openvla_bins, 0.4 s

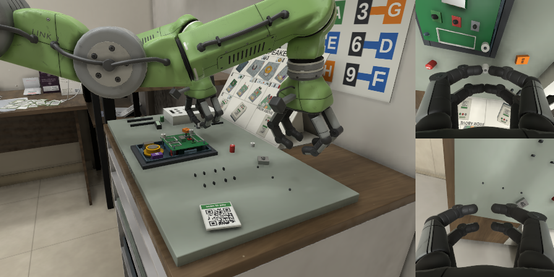R 190 18 561, 13 86 48, -67 -28 69, 21, tips 18 -18 131, 18 18 131, -18 18 131, -18 -18 130. L -6 -41 817, 15 87 47, -60 -30 74, 7, tips 18 12 130, 18 -11 130, -18 -6 130, -18 6 130. Base. Camera 1184, 1 -93 -36

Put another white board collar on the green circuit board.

128 128 128 128 128 128 42 128 128 128 128 128 128 128 128 128 128 128 128 99 146 62 128 179 147 0 128 126 127 128 131 127 128 131 126 128 125 126 128 128 128
